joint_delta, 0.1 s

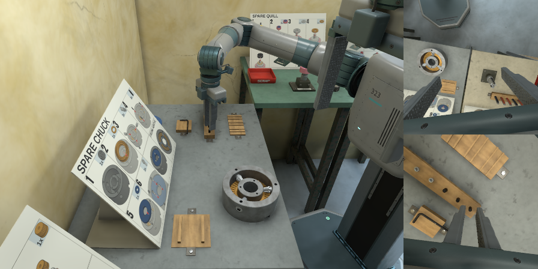R joints 103 59 -98 113 -82 91 -139, 543 -338 55, 0 0 -100, -21 98 0, 22. L joints 145 32 -110 83 133 -107 49, 527 220 414, 0 0 -100, 0 100 0, 128. Torso joints 596. Base. Camera 846 473 648, -25 -76 -59, -95 32 0

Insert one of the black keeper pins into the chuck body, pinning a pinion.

R483502495502483484500500 B500500500
